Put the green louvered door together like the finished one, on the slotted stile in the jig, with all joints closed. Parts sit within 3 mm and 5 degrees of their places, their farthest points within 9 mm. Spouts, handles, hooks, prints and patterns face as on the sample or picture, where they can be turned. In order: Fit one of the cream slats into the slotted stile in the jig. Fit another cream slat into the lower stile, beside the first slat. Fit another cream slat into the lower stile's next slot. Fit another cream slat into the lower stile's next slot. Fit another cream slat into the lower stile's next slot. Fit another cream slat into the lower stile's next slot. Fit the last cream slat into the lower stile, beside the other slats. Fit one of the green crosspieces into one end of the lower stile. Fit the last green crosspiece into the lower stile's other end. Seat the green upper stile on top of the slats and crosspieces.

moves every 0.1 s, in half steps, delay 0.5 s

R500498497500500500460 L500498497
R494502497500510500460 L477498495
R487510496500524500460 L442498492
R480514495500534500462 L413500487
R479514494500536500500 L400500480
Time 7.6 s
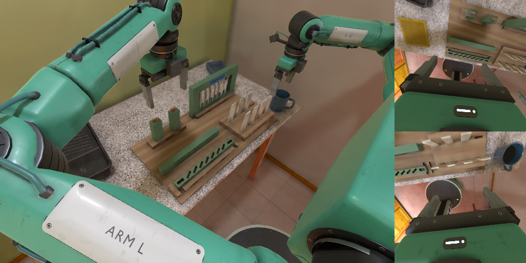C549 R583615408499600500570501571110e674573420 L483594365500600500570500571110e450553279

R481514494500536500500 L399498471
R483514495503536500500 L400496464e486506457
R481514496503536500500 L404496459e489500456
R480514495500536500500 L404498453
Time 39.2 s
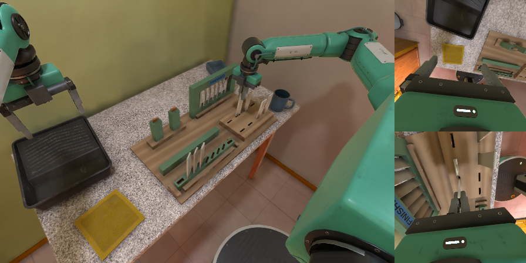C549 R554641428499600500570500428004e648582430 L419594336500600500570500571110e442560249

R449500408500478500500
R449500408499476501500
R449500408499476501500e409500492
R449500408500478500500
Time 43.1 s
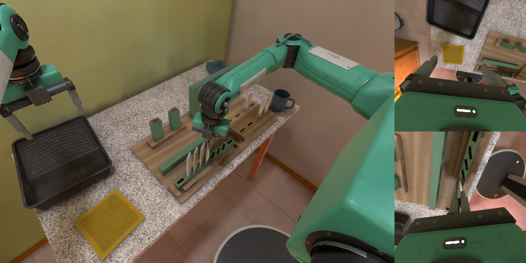C549 R515646363500600499594500467004e587586423 L419594336500600500570500571110e442560249

R503470500
R504444501500500500512
R512436511500502500500
R526446525500504500500
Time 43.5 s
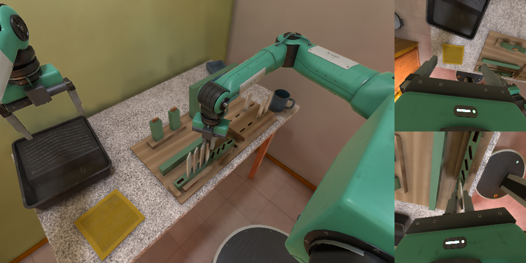C549 R515647363500600499594500467016e587585423 L419594336500600500570500571110e442560249

R548468545500510500500
R567490563500514500500
R576502571500516500500
R576504571500516500500
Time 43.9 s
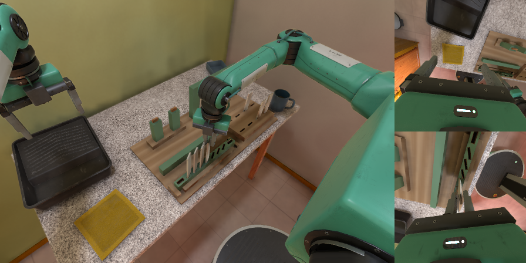C549 R516640363500600499594500467018e587581423 L419594336500600500570500571110e442560249

R573504571501514499500e601498515
R573504571501514499500
R574502570500516500500
R574502570500516500500
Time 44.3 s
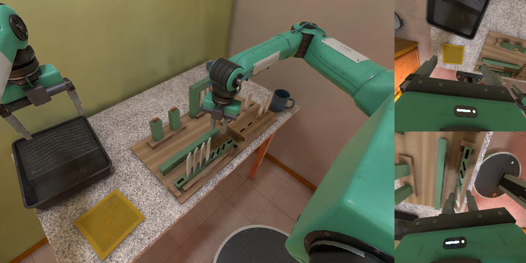C549 R525633373499600499592500460028e600578428 L419594336500600500570500571110e442560249

R574504570501516499500
R572504570501516499500
R572504570500516500500
R572502570500516500500e586498479
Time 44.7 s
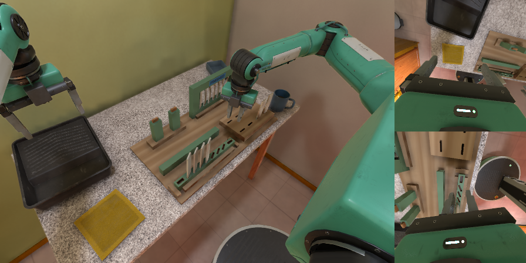C549 R541634389500600500587500450028e624578432 L419594336500600500570500571110e442560249

R572502570501514499500e578496475
R569506567501514499500e571500474
R558516555500514500500e554504477
R544528541500510500500
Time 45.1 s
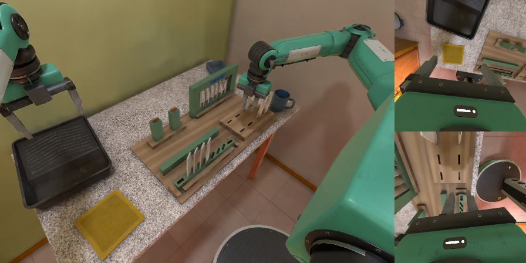C549 R557635405499600500580500439028e647579430 L419594336500600500570500571110e442560249

R525542523
R509550508
R503548500
R500538497
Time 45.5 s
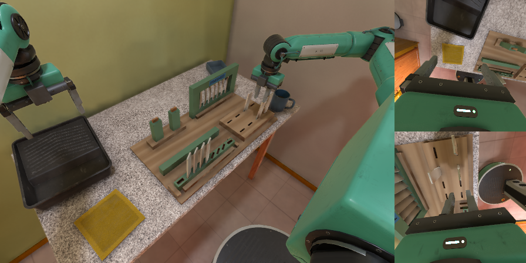C549 R573636421500600500572500431028e667579424 L419594336500600500570500571110e442560249

R500520497
R500506497
hold
hold
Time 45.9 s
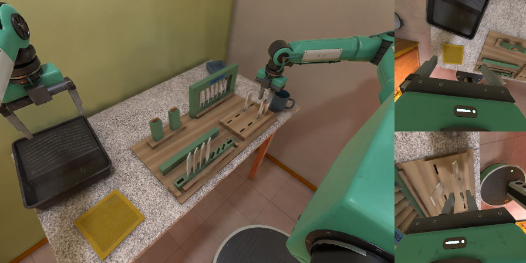C549 R579645427500600500569500428028e672581421 L419594336500600500570500571110e442560249

hold
hold
hold
R500496497
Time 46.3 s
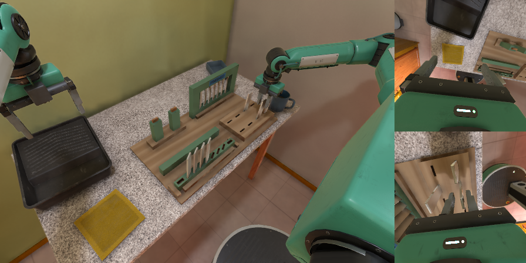C549 R579651427500600500569500428028e672583422 L419594336500600500570500571110e442560249

hold
R500498497
hold
hold
R501500496500502500500
R503500494500502500472
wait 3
R501494499
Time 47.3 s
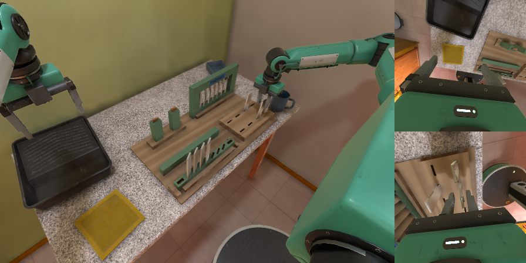C549 R579651427500600500569500428028e672583422 L419594336500600500570500571110e442560249

R501470499
R500446494
R490440485500498500500
R475446474500494500500
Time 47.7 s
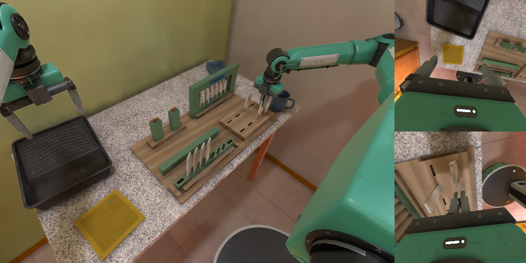C549 R579651426500600500568500427004e672583422 L419594336500600500570500571110e442560249

R455466455500490500500e450488524
R439488437500486500500
R431498430500484500500
R433500429500482500500
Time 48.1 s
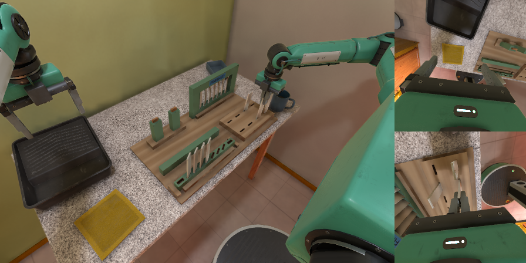C549 R579647427500600500568500427004e672582421 L419594336500600500570500571110e442560249

R433500429500482500500
R433500429500484500500e402498520
R431500430499484501500
R431498430499484501500
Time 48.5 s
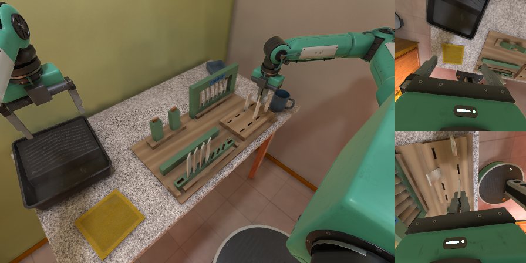C549 R570638417500600500574500432004e663579426 L419594336500600500570500571110e442560249

R433500429500484500500
R431500430501484501500
R431500430500482503500e396500491
R434500430499482501500e401496486
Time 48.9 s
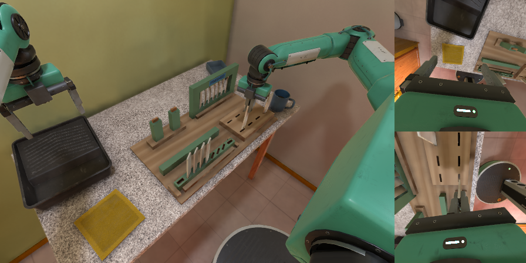C549 R554638401500600500582500443004e642580431 L419594336500600500570500571110e442560249

R440500435500484500500e407504482
R447502445500486500500e420508480
R462508459499490501500e444508483
R476514472
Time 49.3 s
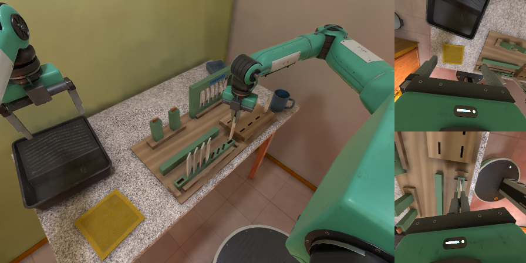C549 R539639386500600500588500453004e620581432 L419594336500600500570500571110e442560249

R490510488
hold
hold
hold
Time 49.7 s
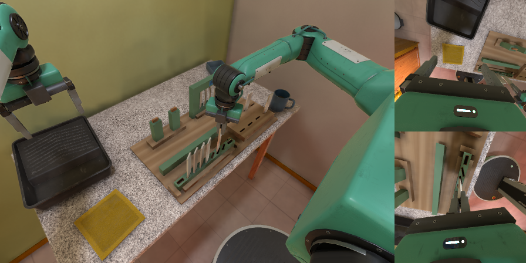C549 R526639373500600500593500464004e599581428 L419594336500600500570500571110e442559249

hold
hold
hold
R504498501
